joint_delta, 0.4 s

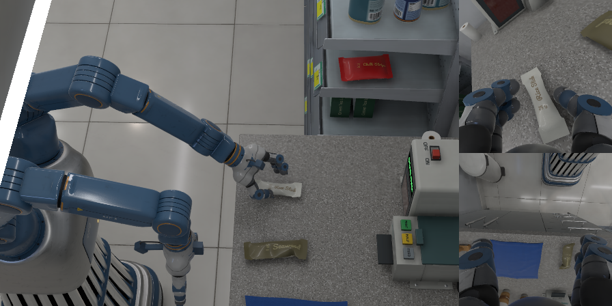R joints -5 21 -13 83 -16 75 -93, 486 -298 1131, 0 0 -100, 0 100 0, 115, tips 0 -72 116, 15 70 117, -15 70 117. L joints -41 59 -43 95 -35 -12 115, 668 41 966, 75 -12 -65, -40 -86 -32, 45, tips 0 36 115, 15 -30 117, -16 -33 116. Torso joints 178. Camera 693 -1047 2584, -7 58 -81, 100 6 -5

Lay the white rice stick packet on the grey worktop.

L508387572515505651522501t500500500i500497500m500499501
